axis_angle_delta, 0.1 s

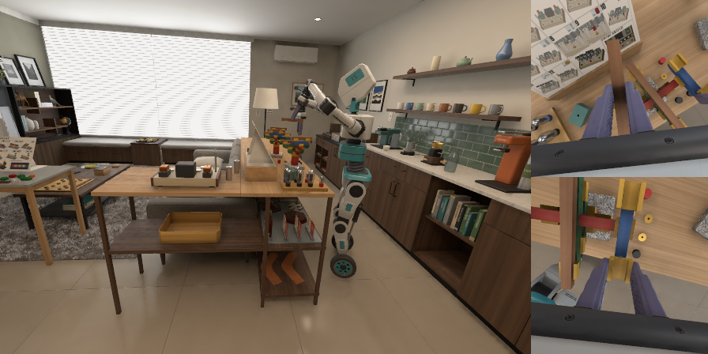R 470 -1 273, -1 -1 -100, 49 -87 0, 33. L 499 200 401, 41 -1 -91, -2 -100 0, 19. Base. Camera 189 1962 517, 26 -92 -31, -96 -29 5

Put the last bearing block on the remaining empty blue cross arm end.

right position: 0.6 0.3 -0.5; rotation: 0.40 -0.91 -0.06 0.2; gripper: 2.1
left position: 0.0 0.0 0.0; gripper: 0.8
base: 0.0 0.0 0.0
